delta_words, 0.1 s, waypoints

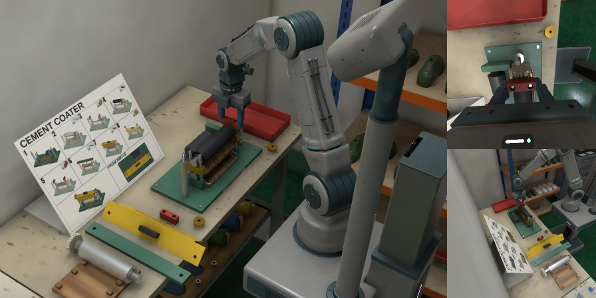R 28 1068 1482, 1 100 0, 83 -1 -55, 55. Base. Camera 1208, 0 62 78, 100 -1 0

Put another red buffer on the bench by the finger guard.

R up 10 ccw 1 close 4 B500500501
